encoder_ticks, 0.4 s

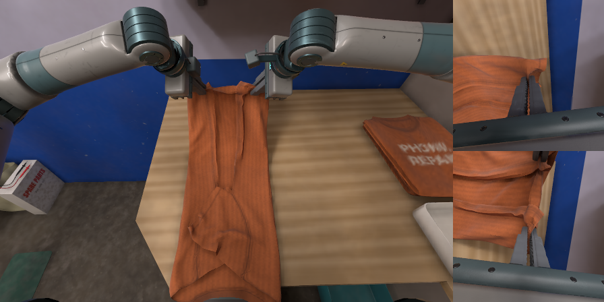R joints 98 38 -88 122 -118 75 -6, 651 -86 1009, 60 23 -77, 79 -1 61, 6. L joints 85 34 -72 121 59 -86 -13, 653 75 1010, 59 -23 -77, 79 -1 61, 5. Torso joints 627. Base. Head 0 50. Camera 133 0 1347, 64 0 -77, 0 -100 0
3160,2477,1044,3432,706,2904,1981,6,3019,2440,1226,3421,2718,1065,1905,5,627,0,0,2048,2048,2617

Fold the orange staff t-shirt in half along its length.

3162,2476,1045,3432,707,2906,1983,5,3019,2441,1227,3423,2716,1065,1906,0,627,0,0,2048,2048,2617
